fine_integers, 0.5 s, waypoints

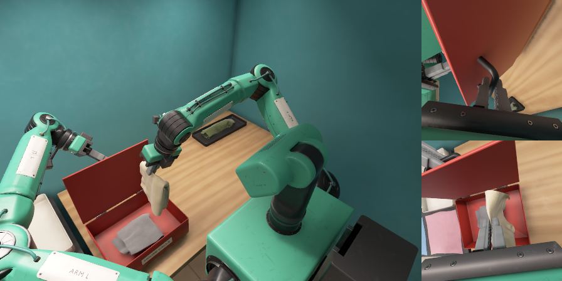R 468 104 277, 38 24 -90, -1 -97 -26, 4. L 606 187 274, -48 -58 -66, 81 0 -58, 10. Base. Camera -63 374 841, 56 -56 -61, -69 -72 3
46798,10360,27668,-28315,833,-5527,375,60585,18744,27403,-18031,-22191,12942,984,0,0,0

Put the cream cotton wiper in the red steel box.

46637,22091,22714,-28153,847,-5556,378,60636,18815,27702,-17988,-22232,12937,844,1,-1,-1
